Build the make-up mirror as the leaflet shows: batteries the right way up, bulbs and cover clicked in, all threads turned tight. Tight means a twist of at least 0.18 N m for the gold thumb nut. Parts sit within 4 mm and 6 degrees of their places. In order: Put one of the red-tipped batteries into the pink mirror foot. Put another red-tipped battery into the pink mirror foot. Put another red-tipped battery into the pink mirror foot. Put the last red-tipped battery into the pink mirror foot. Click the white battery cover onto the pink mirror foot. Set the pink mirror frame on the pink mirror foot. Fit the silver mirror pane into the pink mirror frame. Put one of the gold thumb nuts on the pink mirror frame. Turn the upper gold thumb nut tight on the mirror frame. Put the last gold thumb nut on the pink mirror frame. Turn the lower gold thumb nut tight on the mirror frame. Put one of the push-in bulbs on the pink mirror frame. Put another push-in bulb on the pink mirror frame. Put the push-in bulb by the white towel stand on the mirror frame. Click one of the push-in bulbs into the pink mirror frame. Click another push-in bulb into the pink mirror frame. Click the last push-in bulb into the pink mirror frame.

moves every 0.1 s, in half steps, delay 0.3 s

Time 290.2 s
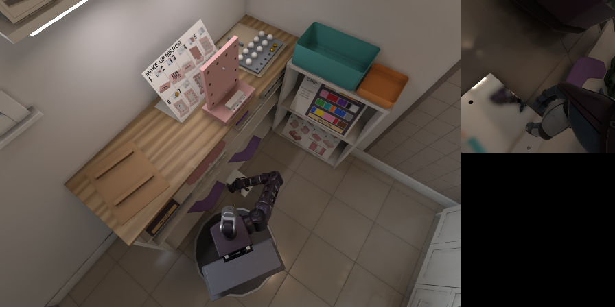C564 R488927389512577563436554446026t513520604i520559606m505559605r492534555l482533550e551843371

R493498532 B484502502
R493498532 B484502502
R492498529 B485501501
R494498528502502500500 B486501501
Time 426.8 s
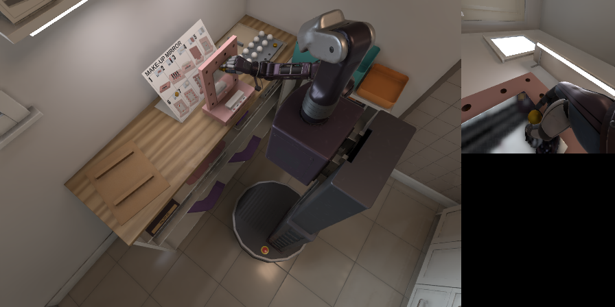C564 R483692450413542526450422462020t513517604i512563605m506537561r492534555l482533549e589667426

R496496498539476461500t500505500i500494500m500500501r500500501l500500501
R498496498529482470500i500495500
R498496498520488482500t500505500i500495500
R500498498509494491500t500505499i501494499
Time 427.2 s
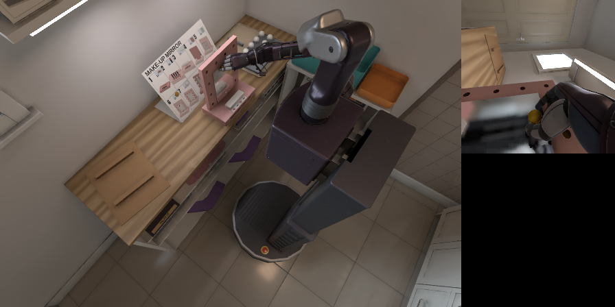C564 R483693450425560527442458431017t513518604i513559605m506537562r492534555l482533550e586651435

Rt501516495i502484494m500500498r500500498l501500498
R498498498t502522492i504477491m500500497
R498498498498500502500t501520493i503479492r500500497
R500498498485500511500t501522492i504477491m500500497l500500498
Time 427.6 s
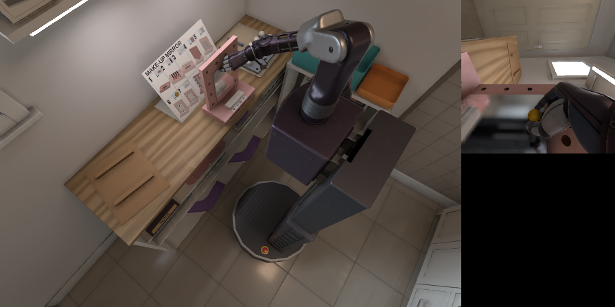C564 R483693450429564529442469424011t513522604i513556605m506537562r492534555l482533550e584646436

R500500500474500520500t501524491i504475490r500500498
R502500500470500524500m500500497r500500498l500500498
R500500500470500524500t502526490i500474488r500500498l501500498
R500500500470500524500t504521493i502478491m500500497r500500498
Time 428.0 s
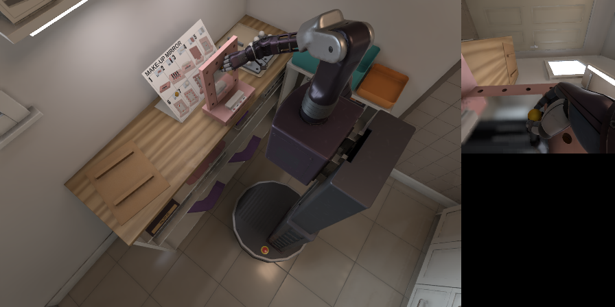C564 R483693450424561522445458428010t513523604i517554605m506537558r492534552l482533547e584650435

R502500500472500524500t504513497i501487496r500500498l500500498
R502500500470500524500t504509498i500491497m500500498r500500498
R500500500470500524500t504508498m500500498r500501498l500500498
R500504500470500524500i500492498m500501498l500501499
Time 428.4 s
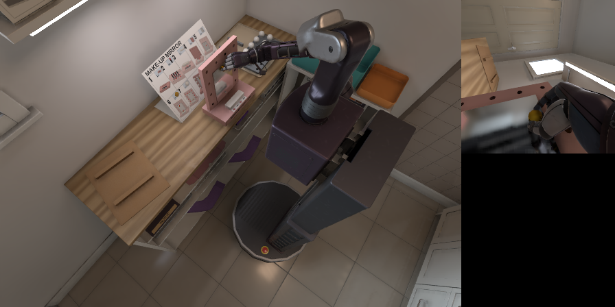C564 R483693450415551510454435440010t511523604i513555605m506537555r492534550l483533545e583657433

R500504500470500524500t505510498i501491498
R500504500470500522500t505515496i501486496r499501499
R498504498474500520500t503511498i501489497
R498502498485500511500t500502499i500498499r500499500
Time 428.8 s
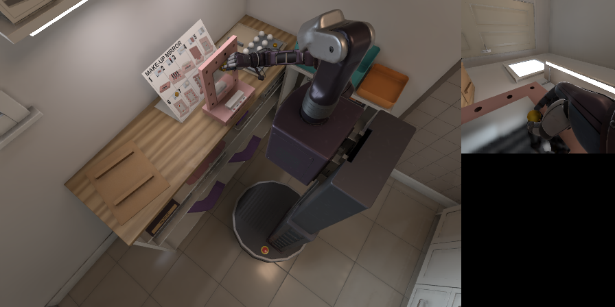C564 R483693450407536500467416456011t511523604i513555605m506538552r492534548l482534543e579665431

Rt500498500i501502500r501499501
R496500498t500496500i500504500
R496500498500500500500t500495500i500504500
hold
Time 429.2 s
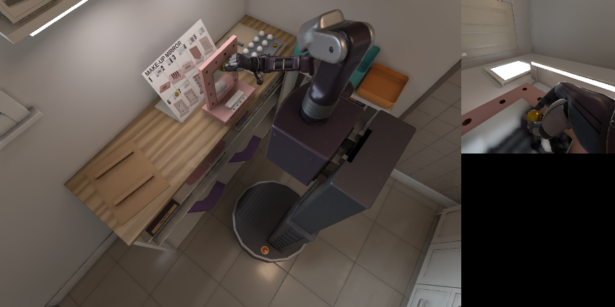C564 R483693450404528496475409467013t511522604i513556605m506538552r492534548l482534543e577669429

Rt500497500
hold
hold
hold
Rt500499500
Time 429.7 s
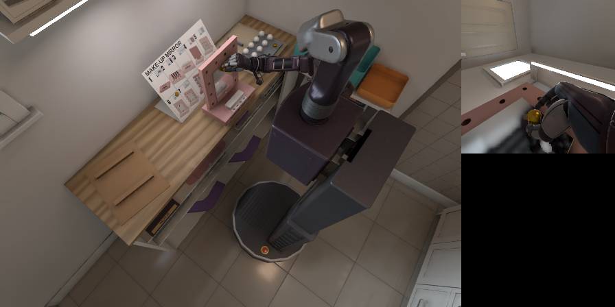C564 R483693450404528496475409467020t511517604i513560605m506538552r492534548l482534543e576669429

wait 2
R498498496511500493500t499499500e507484509
R498498496521500484500
R498496498532500477500
R498494496541500469500t499500500
R497494494549500462500t500501500
R497494494551500460500
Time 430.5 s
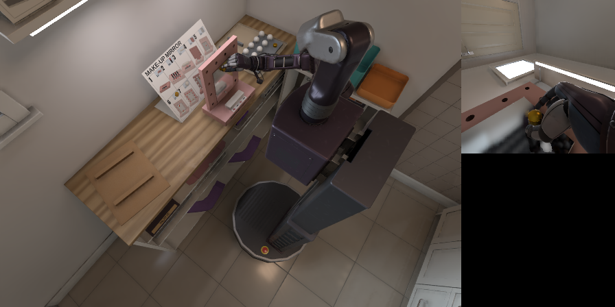C564 R483693450406535499468415458020t511516604i513560605m506538552r492534548l482534543e579664431

R498494494549500464500
R498496494541500469500t501504501i499495500m499499510r499500507l500499507
R498496496530500478500
R498496498521500486500t501504500i500495500l500499505
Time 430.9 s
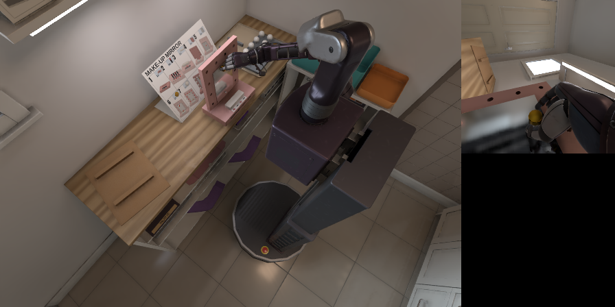C564 R483693450419556516449446433020t511517604i513560605m506538552r492534548l482534543e584652435

R498498498511500491500t500501500i500498500
Rt501511498i502488497m500500499r500500499l500500499
Rt501517495i503482494m500500497r500500497l501500498
R500500498498500502500
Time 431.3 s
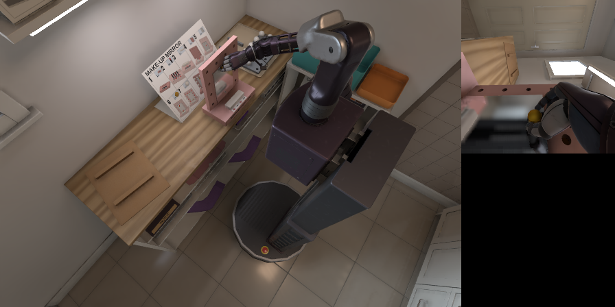C564 R483693450428563529443468424014t513520605i512557606m505537562r492534555l482533550e584647436

R500500498487498509500m500500497r500500498l501500498
R500502500476498518500t500514496i502484495m500500497r500500498l501500498
R500502500470500522500r500500498
R500502500470500524500t503516495i503482494m500500497r500500498l500500498
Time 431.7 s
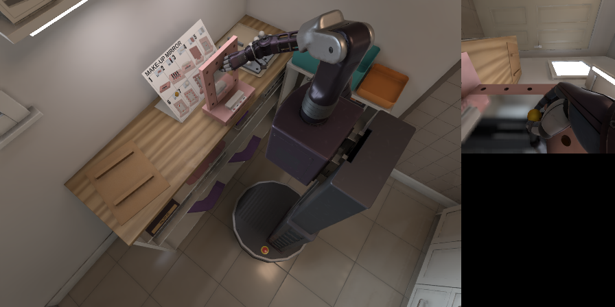C564 R483693450428563528443467425011t513522604i513555605m505537559r492534553l482533548e584648436

R500500500470500524500t504518495i503481493r500500498l500500498
R500502500470500524500t506518495i503481493m500500498r500500498
R500502500470500524500t507519495i503480493m500501498r500501498l500501498
R500504500470500524500t507517495i503482494
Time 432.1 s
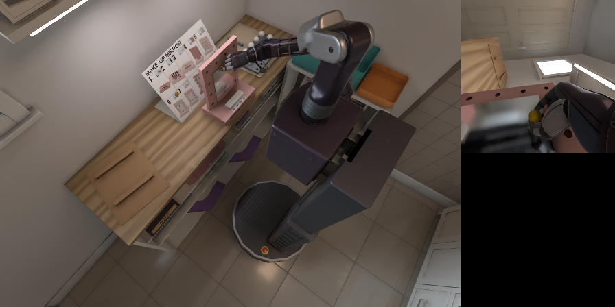C564 R483693450418555515450444434010t510523604i513555605m505537556r492534550l483533546e583655434

R498504500470500524500t507515496i502484495
R500504500470500524500t507513497i501486496r500501499l500501499
R500504500468500523500t507510498i501488496
R498504500472500522500t505507499i500491498
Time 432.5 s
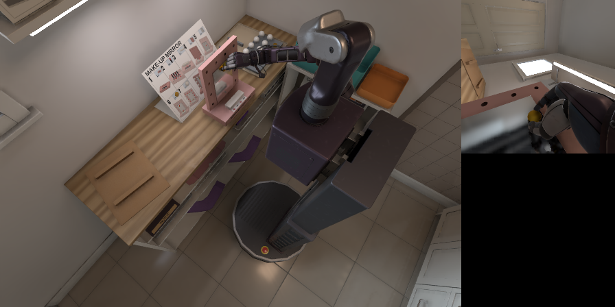C564 R483693450410543504462423449010t510524604i514555606m505538553r492534548l482534544e580663431

R496504498481500512500t501502499i500497499
Rt498499500i501501500r500499501l500499501
Rt498497500i501503500
Rt498495500i500505500
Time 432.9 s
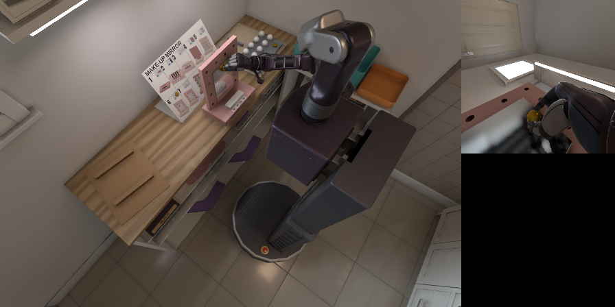C564 R483693450404527496475409467011t512523604i513556606m505538553r492535547l482535543e577669429

Rt500494500i499506499m500499504r500500502l500500501
Rt501496500i499503499m500499506r500501504l501499504
Rt502497501m500499506r500500504
Rt502498500m500500505
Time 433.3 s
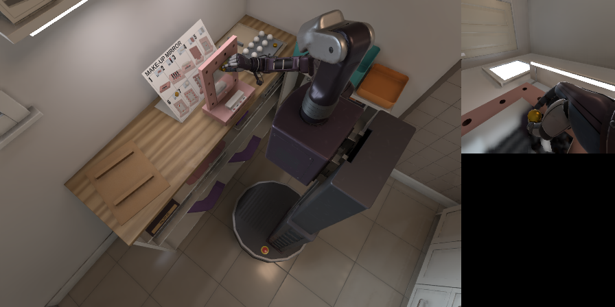C564 R483693450404527496475409468017t510520604i514560606m505538553r492534548l482534544e576669429

Rt502499500r500500502l500500501
Rm500500502l500500502
Rt501500501r500500502
hold
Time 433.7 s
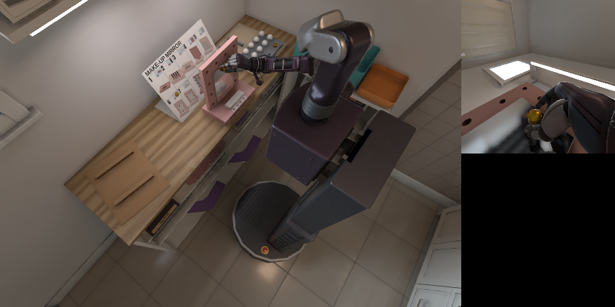C564 R483693450404527496475409468021t513516604i513562605m505536561r492534553l482533548e576669429

Rl500500501
hold
R498498498502500500500t499502499i500501500
R498498498511500493500t499507499i500496500e505484508
R498496498521500486500t500512498i501491499m500500498r500500498l500500498
R498494496532500477500t500516496i501485497m500500497l501500498
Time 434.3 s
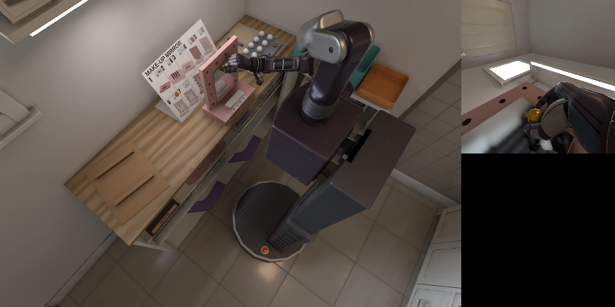C564 R483693450404527496475409467020t514516605i513562605m505536562r492534555l482533550e576669429

R498494494541500467500t499495500i500503500m500500501r500499501l500500501
R497494494549500462500t498493501i499505501m500500502r499500502l500500501
R497494494553500460500t498493501i500506501l500500501
R498494494549500464500i500502500r500500501
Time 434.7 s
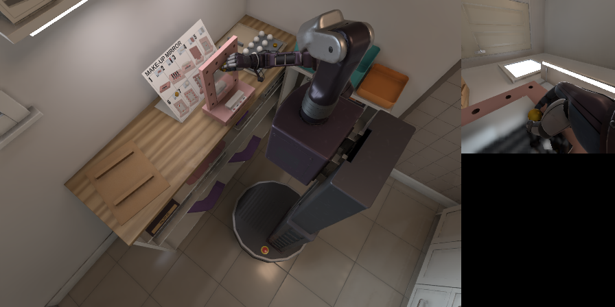C564 R483693450410543504461423449012t514522604i513557604m505536560r492534554l482533549e581662432

R498494496541500469500t500506500i500495500
R498496496530500476500i500495500
R498498498519500484500t500507499i500496500
R498498498511500493500t500505499i500496499
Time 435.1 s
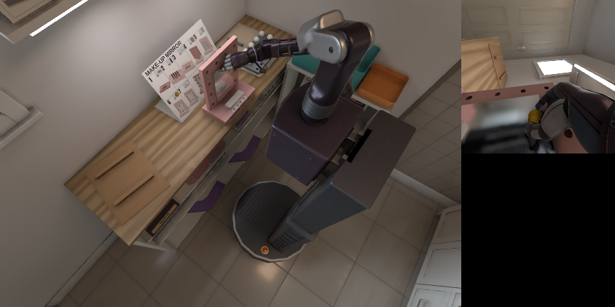C564 R483693450424560523445458428019t513517605i513561605m505536562r492534556l482533550e584650435

Rt501516495i502485495m500500499r500500498l500500499
Rt502525491i504476491m500500497l500500498
R500498498498500500500t502528488i504473489r500500497l501500498
R500498498487500507500t502530487i503472487m500500497l501501498
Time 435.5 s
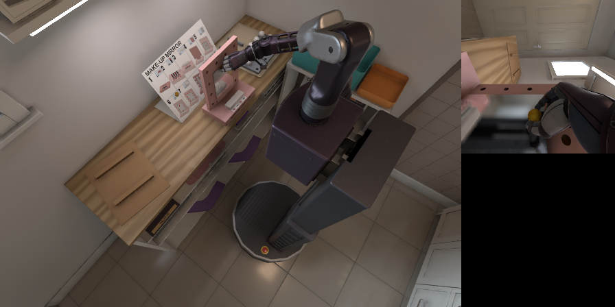C564 R483693450428563529443469424011t513523604i513557605m505536562r492534555l482533550e584647436

R500500498476500518500t503533484i502470485m500500497r500500498l501501498
R500500500472500524500t503531486i502472486r500500498l500500498
R500498500470500524500t504523491i502479492m500500497r500500498l500500498
R500498500470500524500t505514496i500487496r500500498l500500498
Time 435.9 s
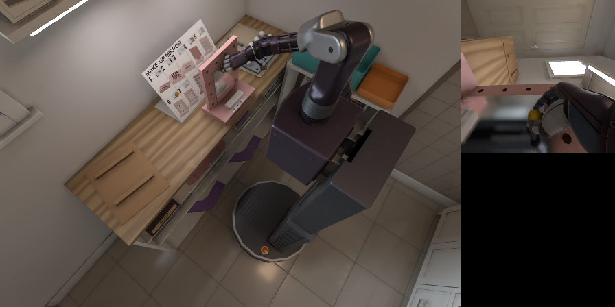C564 R483693450424561523445459428009t512524604i515555605m505536558r492534552l483533547e584650435

R500500500470498524500m500500498r500500498
R500502498470500524500t506515495m500500498r500500498l500500498
R498504498470500524500
R498504500470500524500
